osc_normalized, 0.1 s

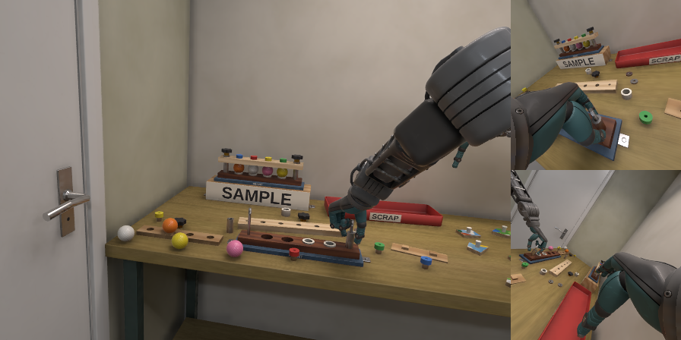R 355 -263 1097, 38 32 -87, 67 55 50, 96, tips 15 -12 123, 21 106 124, 4 106 125, -13 107 122. L 429 201 923, -6 -25 -97, -94 33 -3, 17, tips 15 -24 124, 15 -69 125, 6 -44 72, -10 -40 65. Base. Camera 85 999 1263, 63 -75 -22, -76 -65 6

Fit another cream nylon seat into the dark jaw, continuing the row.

[0.000, 0.000, 0.000, 0.000, 0.000, 0.000, -1.00, 0.000, 0.000, 0.000, 0.000, 0.000, 0.000, 0.000, 0.000, 0.000, 0.000, 0.000, 0.000, 0.000, 0.000, 0.071, 0.000, 0.000, 0.000, 0.64, 0.000, 0.000, 0.000, 0.000, 0.000, 0.000, 0.000, 0.003, 0.006, 0.000, 0.000, 0.000, 0.000, 0.000, 0.000]
